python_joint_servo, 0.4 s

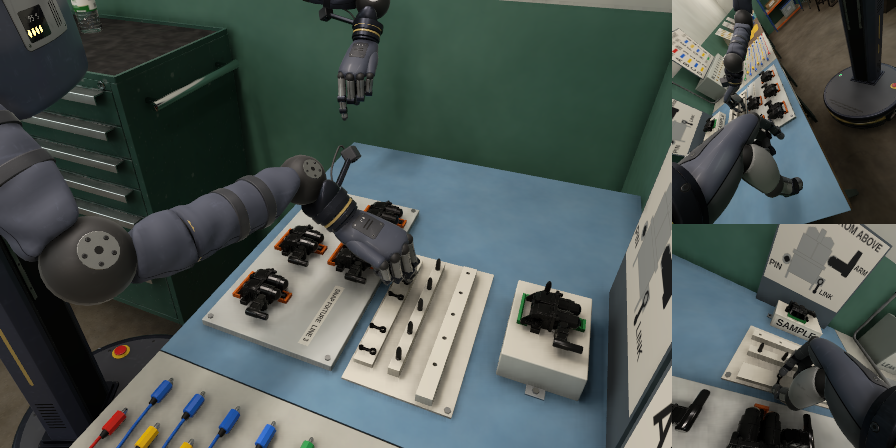R joints 37 21 -61 81 -8 -72 97, 633 -140 16, 30 7 -95, 80 -56 21, 6, tips 16 31 124, 16 61 125, 7 43 69, -10 41 61, -22 40 55. L joints 75 42 -89 53 123 -84 -106, 570 296 121, 0 0 -100, 35 94 0, 45, tips 15 -6 124, 15 -88 126, 6 -44 74, -10 -40 66, -22 -39 60. Torso joints 769. Base. Camera 533 -740 552, 0 81 -59, 100 -1 -2
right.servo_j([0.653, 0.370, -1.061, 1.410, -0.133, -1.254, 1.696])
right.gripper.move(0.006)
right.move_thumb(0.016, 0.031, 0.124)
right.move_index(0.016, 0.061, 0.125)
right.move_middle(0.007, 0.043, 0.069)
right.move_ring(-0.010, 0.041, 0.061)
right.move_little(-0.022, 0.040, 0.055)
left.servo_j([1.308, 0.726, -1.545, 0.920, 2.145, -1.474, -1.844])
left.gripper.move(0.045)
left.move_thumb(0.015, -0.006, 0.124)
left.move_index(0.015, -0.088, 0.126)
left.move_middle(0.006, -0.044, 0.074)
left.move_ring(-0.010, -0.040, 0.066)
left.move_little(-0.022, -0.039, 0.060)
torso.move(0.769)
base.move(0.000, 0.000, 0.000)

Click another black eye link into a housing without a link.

right.servo_j([0.675, 0.381, -1.073, 1.578, -0.114, -1.398, 1.666])
right.gripper.move(0.000)
right.move_thumb(0.016, 0.034, 0.123)
right.move_index(0.016, 0.057, 0.124)
right.move_little(-0.021, 0.040, 0.055)
left.move_thumb(0.015, -0.005, 0.124)
left.move_middle(0.006, -0.043, 0.073)
